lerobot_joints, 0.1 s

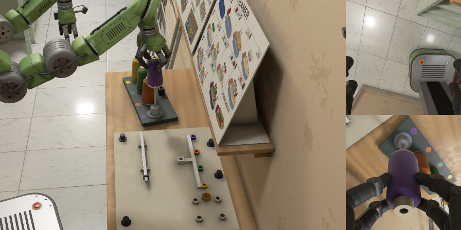R joints 3 21 75 26 70 -145 -74, 629 -178 244, 18 18 -97, -71 71 0, 27, tips 19 -21 146, 18 22 146, -18 20 145, -18 -19 145. L joints 18 -34 96 54 70 -159 142, 427 309 127, 0 0 -100, 0 -100 0, 126, tips 18 74 147, 18 -74 147, -18 -74 147, -18 74 147. Torso joints 733. Base. Camera 123 -1537 1144, 31 73 -61, 92 -38 1
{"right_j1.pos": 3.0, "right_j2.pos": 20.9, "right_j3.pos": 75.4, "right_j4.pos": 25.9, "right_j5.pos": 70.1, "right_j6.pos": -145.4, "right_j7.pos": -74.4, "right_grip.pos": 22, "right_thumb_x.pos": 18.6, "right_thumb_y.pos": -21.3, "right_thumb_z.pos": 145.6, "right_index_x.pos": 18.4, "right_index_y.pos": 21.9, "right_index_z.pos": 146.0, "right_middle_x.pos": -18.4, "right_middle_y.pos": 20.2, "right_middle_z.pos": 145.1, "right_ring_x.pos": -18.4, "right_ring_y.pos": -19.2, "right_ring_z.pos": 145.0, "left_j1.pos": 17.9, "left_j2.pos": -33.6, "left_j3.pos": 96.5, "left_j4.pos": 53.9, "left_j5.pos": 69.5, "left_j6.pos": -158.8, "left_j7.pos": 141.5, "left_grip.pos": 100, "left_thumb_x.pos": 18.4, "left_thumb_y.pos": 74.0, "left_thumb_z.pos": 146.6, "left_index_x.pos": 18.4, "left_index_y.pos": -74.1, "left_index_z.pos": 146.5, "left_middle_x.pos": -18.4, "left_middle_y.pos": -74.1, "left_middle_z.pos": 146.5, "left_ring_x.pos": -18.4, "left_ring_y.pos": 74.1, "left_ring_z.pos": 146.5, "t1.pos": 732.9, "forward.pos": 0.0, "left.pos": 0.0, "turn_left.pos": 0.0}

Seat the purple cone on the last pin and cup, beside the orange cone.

{"right_j1.pos": 2.9, "right_j2.pos": 20.1, "right_j3.pos": 74.9, "right_j4.pos": 26.8, "right_j5.pos": 69.3, "right_j6.pos": -144.9, "right_j7.pos": -74.9, "right_grip.pos": 10, "right_thumb_x.pos": 18.5, "right_thumb_y.pos": 0.3, "right_thumb_z.pos": 136.8, "right_index_x.pos": 19.4, "right_index_y.pos": -9.1, "right_index_z.pos": 131.0, "right_middle_x.pos": -17.4, "right_middle_y.pos": -6.8, "right_middle_z.pos": 133.1, "right_ring_x.pos": -17.4, "right_ring_y.pos": 6.8, "right_ring_z.pos": 133.9, "left_j1.pos": 17.9, "left_j2.pos": -33.7, "left_j3.pos": 96.5, "left_j4.pos": 53.9, "left_j5.pos": 69.5, "left_j6.pos": -158.8, "left_j7.pos": 141.6, "left_grip.pos": 100, "left_thumb_x.pos": 18.4, "left_thumb_y.pos": 74.0, "left_thumb_z.pos": 146.6, "left_index_x.pos": 18.4, "left_index_y.pos": -74.1, "left_index_z.pos": 146.5, "left_middle_x.pos": -18.4, "left_middle_y.pos": -74.1, "left_middle_z.pos": 146.5, "left_ring_x.pos": -18.4, "left_ring_y.pos": 74.1, "left_ring_z.pos": 146.5, "t1.pos": 732.9, "forward.pos": -0.1, "left.pos": -0.1, "turn_left.pos": 0.0}
